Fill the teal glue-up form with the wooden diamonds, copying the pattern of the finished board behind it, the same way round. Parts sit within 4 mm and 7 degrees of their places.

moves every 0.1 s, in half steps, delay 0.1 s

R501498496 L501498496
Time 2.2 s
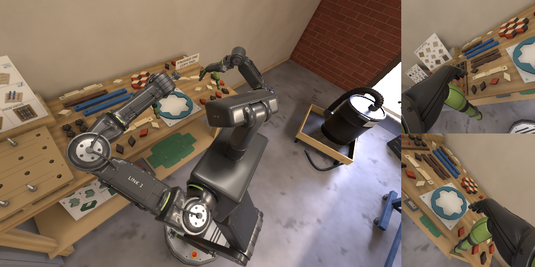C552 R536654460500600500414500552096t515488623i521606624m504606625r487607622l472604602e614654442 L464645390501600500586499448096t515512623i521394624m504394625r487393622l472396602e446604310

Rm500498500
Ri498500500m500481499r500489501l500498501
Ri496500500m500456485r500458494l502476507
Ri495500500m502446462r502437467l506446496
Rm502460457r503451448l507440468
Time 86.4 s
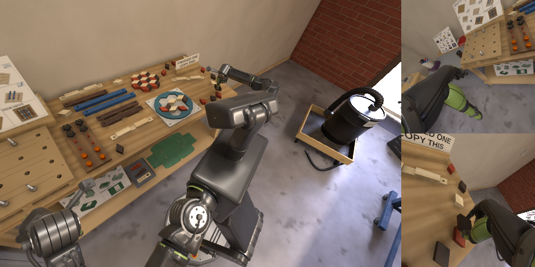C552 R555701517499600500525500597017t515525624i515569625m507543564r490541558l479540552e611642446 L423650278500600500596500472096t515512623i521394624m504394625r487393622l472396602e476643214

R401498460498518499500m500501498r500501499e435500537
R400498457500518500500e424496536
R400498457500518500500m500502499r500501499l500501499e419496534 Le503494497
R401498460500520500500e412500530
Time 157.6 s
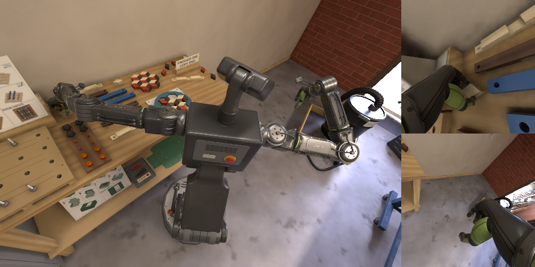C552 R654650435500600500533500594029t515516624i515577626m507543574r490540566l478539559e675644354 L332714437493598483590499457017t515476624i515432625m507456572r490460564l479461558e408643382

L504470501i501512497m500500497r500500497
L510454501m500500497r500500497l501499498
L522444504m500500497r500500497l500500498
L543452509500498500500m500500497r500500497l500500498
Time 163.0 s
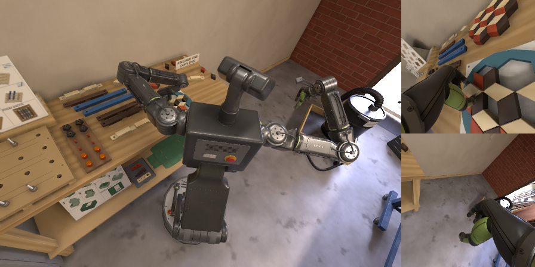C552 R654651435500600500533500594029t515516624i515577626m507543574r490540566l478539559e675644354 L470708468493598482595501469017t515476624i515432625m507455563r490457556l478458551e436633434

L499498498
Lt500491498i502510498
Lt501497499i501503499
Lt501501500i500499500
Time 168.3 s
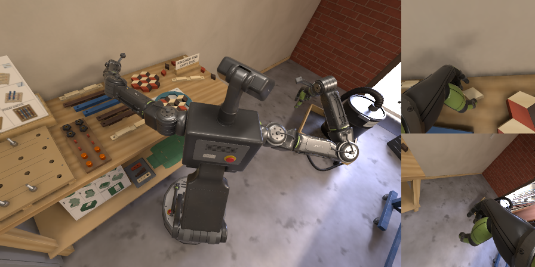C552 R654650435500600500533500594029t515516624i515577626m507543574r490540566l478539559e675644354 L385708519516593534591500458028t515483624i515423625m506456574r490459566l479461560e424645421

L503518497t500499500
L502526499t501495500i501505500l500500499
L501526498t500495500i500505500l501500500
L501516498t500499500i500502500
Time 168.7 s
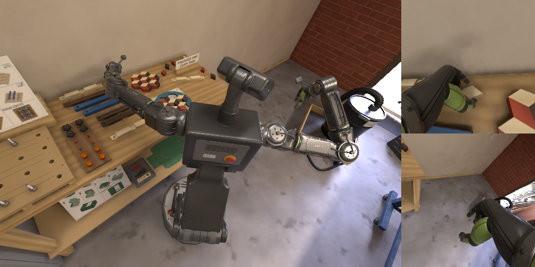C552 R654650435500600500533500594029t515516624i515577626m507543574r490540566l478539559e675644354 L385713519516593534591500458024t515481624i515425625m506456574r490459566l478461559e424647422

L501506498t500495499i500505499m500500499r500500499l500500499
Lt500497500i500504500m500500501r500501500l499500500
Lm500500501l500500501
L501498498t500502501i500499501l500500501
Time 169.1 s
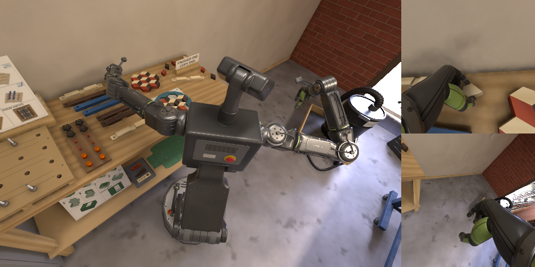C552 R654650435500600500533500594029t515516624i515577626m507543574r490540566l478539559e675644354 L385715519516593534591500458019t515477624i515429625m506457574r490460565l479461559e425648423

Lt500497499i500503499m500500499l501500500
L501496498t501490498i501510498m500500497r500500498l501500497
L501484498t501487497i501513497r500500497
L501468498m500500497r500500497
L507452496m500500497r500500497l500500497e488470484
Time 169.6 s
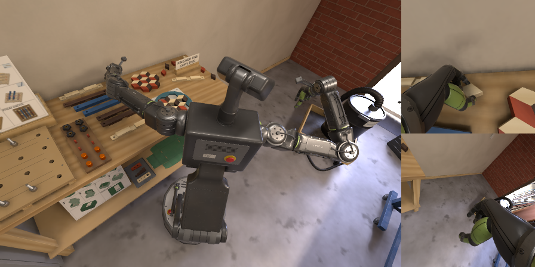C552 R654650435500600500533500594029t515516624i515577626m507543574r490540566l478539559e675644354 L385712519516593534591500458016t515475624i515431625m506457571r491460563l479461557e424646422

L519444493m500500497r500500497e484462478
L538450486500498500500m500500497r500500497
L560464483500496500500m500500497r500500497l501499498
L579482480
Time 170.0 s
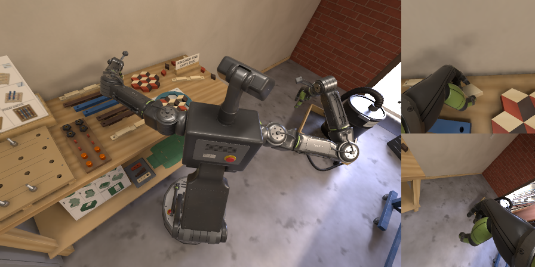C552 R654650435500600500533500594029t515516624i515577626m507543574r490540566l478539559e675644354 L393702516515593534591500459016t515475624i515431625m506456567r491461559l479461554e420639416

L593492476501498498500m500500497r499499498l500499498
L600496474501496498500
L600498474500496500500e495490488
L599498476500498500500t500488498m500499498r500499499l500499499e501490502
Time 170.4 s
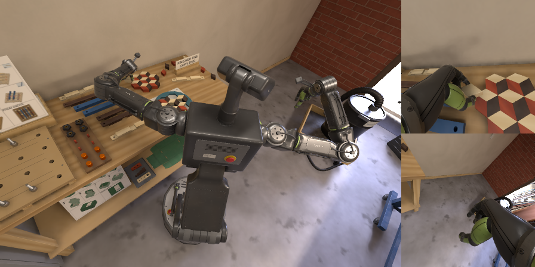C552 R654650435500600500533500594029t515516624i515577626m507543574r490540566l478539559e675644354 L411701512514593535592500461016t515475624i515431625m506456565r490460558l479459552e417638412

L599498476500498500500
L602498474499498498500
L600500474499496498500r500498499l500499499
L600500474e515492526
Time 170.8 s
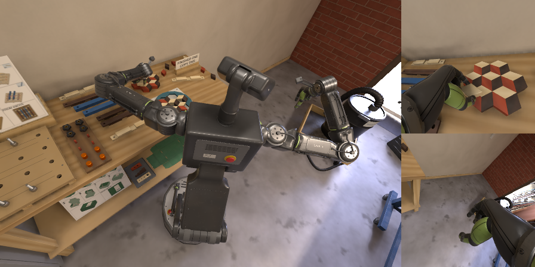C552 R654650435500600500533500594029t515516624i515577626m507543574r490540566l478539559e675644354 L432701507514593535593500463017t515475624i515431625m506455563r490459557l478459552e418637413

L600500474500498500500e520490531
L597498475500498500500e528492540
L597500475498496499500
L597496475
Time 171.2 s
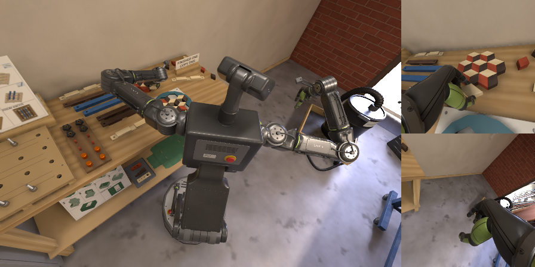C552 R654651435500600500533500594029t515516624i515577626m507543574r490540566l478539559e675644354 L456701501512593536594500466017t515475624i515431625m506455563r490457556l478458551e424635422

L598498473500498500500
L587500476500496500500e542492546
L571500480
L550502486
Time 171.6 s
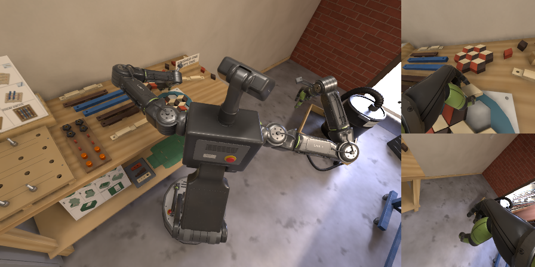C552 R654651435500600500533500594029t515516624i515577626m507543574r490540566l478539559e675644354 L475701496511593536595501468017t515475624i515431625m506455563r490457556l478458551e433635432

L533508489499498498500
L514508494
hold
hold
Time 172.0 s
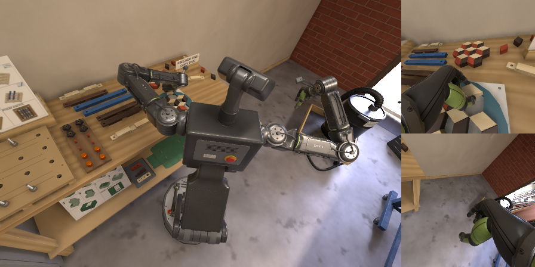C552 R654651435500600500533500595029t515516624i515577626m507543574r490540566l478539559e675644354 L479703495512593535595500469017t515475624i515431625m506455563r490457556l478458551e436636434

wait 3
L496498499
L494498498
hold
hold
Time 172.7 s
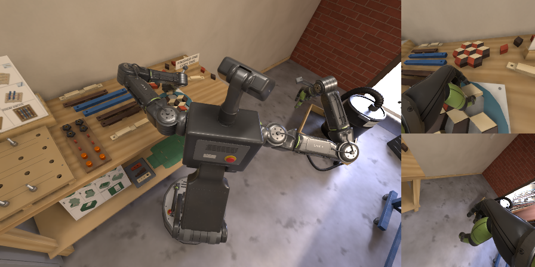C552 R654651435500600500533500594029t515516624i515577626m507543574r490540566l478539559e675644354 L479703495512593535595500469017t515475624i515431625m506455563r490457556l478458551e435636434

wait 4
L500502500502500501500
L502508501504500499500
L500512500
L499512498
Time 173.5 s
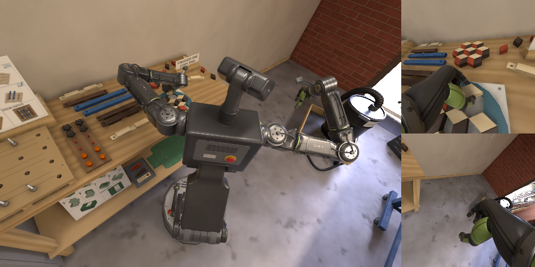C552 R654651435500600500533500594029t515516624i515577626m507543574r490540566l478539559e675644354 L479704496512592537595500469017t515475624i515431625m506455563r490457556l478458551e436636434

L499514496
L500516494
L499518496
L499518498
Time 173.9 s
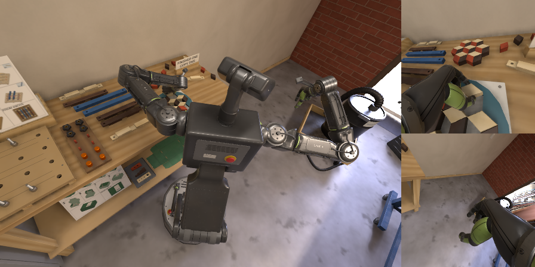C552 R654651435500600500533500594029t515516624i515577626m507543574r490540566l478539559e675644354 L479708495512592537595500469017t515475624i515431625m506455563r490457556l478458551e436639435

L498516499
L498512499
L498506499
hold
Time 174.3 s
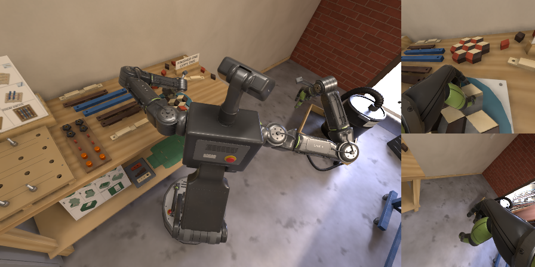C552 R654651435500600500533500594029t515516624i515577626m507543574r490540566l478539559e675644354 L479711495512592537595500469017t515475624i515431625m506455563r490457556l478458551e436640435

hold
Lt501491498i502509498
Lt500497500i500503500
Lt500501500i500499500
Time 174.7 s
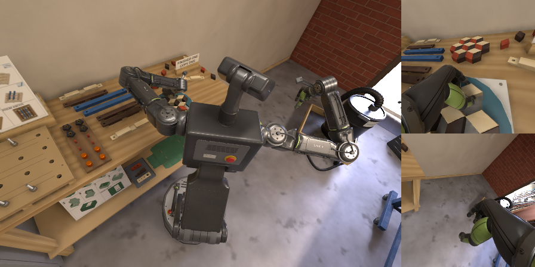C552 R654651435500600500533500594029t515516624i515577626m507543574r490540566l478539559e675644354 L479712495512592537595500469017t515475624i515431625m506455563r490457556l478458551e436640435

Lt500503500i500497500
Lt500505500i500495500
Lt500508500i500493500m500501505r500500503l501502502
Lt500506500i500496500m500502507r500501504l501503504
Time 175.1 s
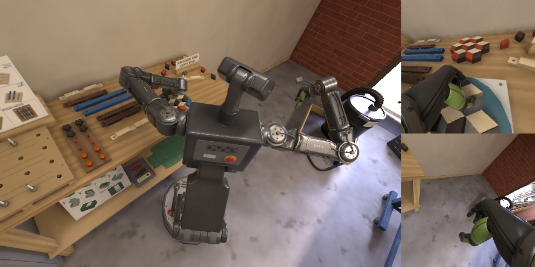C552 R654651435500600500533500594029t515516624i515577626m507543574r490540566l478539559e675644354 L479712495512592537595500469023t515479624i515426625m506456563r490457556l478458551e436640435

Lt500503500i500498500m500501508r500502507l500501504
Lm500500506l500501503
Lm500499504r499500503
Lr500500502l500500502
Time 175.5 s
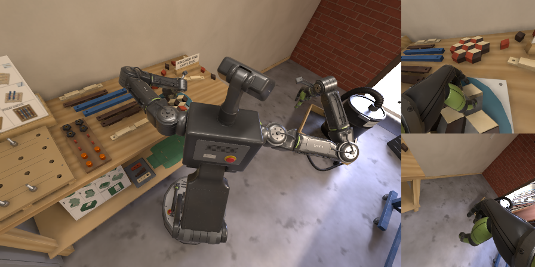C552 R654651435500600500533500594029t515516624i515577626m507543574r490540566l478539559e675644354 L479712495512592537595500469029t514484624i515423625m506457572r490459563l478460556e436640435

Lr500500502l500500502
L498496499m500500501
L499484498r500500501l500500502e502486501
L499470498
L499454498l501500501
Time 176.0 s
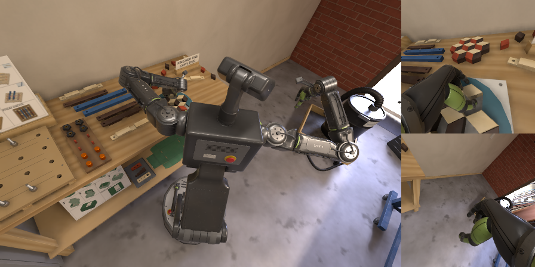C552 R654651435500600500533500594029t515516624i515577626m507543574r490540566l478539559e675644354 L479710496512592537595500469029t514484624i515423625m506456574r490459565l478461558e436639435

L499442498
L499434498
L497438497
L499460498
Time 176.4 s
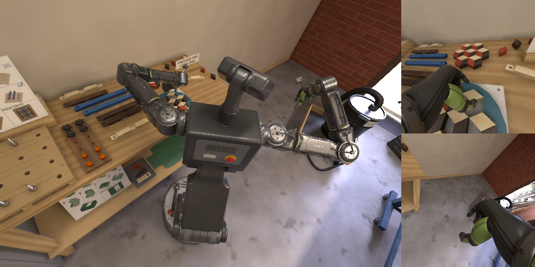C552 R654651435500600500533500594029t515516624i515577626m507543574r490540566l478539559e675644354 L479697496512592537595500469029t514484624i515423625m506457574r490459566l479461559e434633433

hold
L498498499
hold
hold
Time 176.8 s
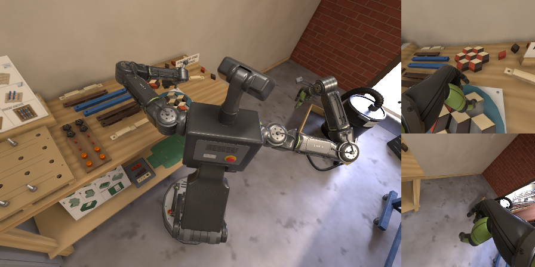C552 R654651435500600500533500594029t515516624i515577626m507543574r490540566l478539559e675644354 L479694495512592537595500469029t514484624i515423625m506457574r490459566l479461559e434633433

hold
B500499501
B500497505
B500494512
B500491518
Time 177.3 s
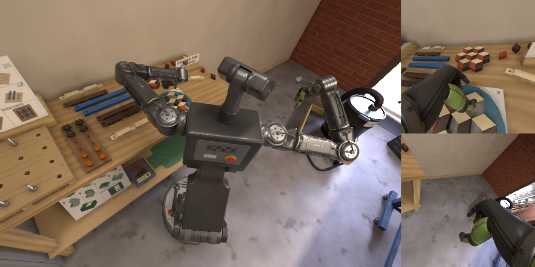C552 R654650437500600500531500595029t515516624i515577626m507543574r490540566l478539559e676644356 L478694494512592537596500471029t514484624i515423625m506457574r490459566l479461559e434633431

B500487524
B499484529
B499481535
B500478540
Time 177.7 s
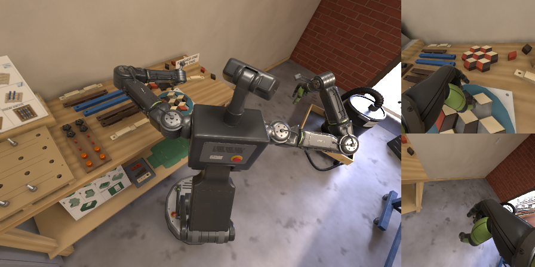C552 R654651444500600500524500597029t515516624i515577626m507543574r490540566l478539559e681644364 L474694489509592538597500478029t514484624i515423625m506457574r490459566l479461559e435633424

B500475546
B500472551
B501470556
B501467560
